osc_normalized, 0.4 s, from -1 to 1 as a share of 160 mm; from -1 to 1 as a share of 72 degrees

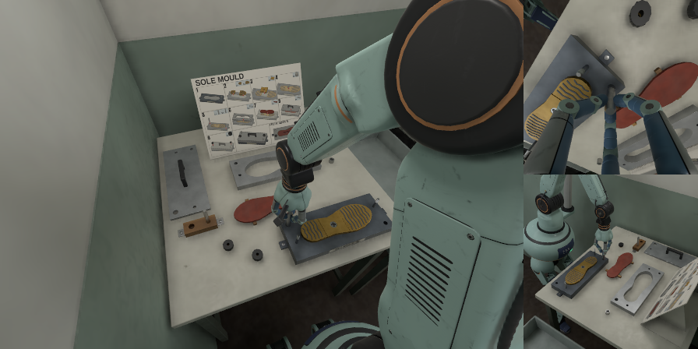R 346 -2 939, 1 -3 -100, 96 26 0, 9, tips 0 -13 146, 11 7 146, -11 6 146. Base. Head -19 50. Camera 45 185 1526, 61 -21 -76, -32 -95 0

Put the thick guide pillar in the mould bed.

[0.001, 0.000, -0.061, 0.000, 0.000, 0.000, 0.88, 0.000, 0.000, 0.000, 0.000, 0.000, 0.000, 0.000, 0.000, 0.000, 0.000, 0.000, 0.000, 0.000, 0.000]
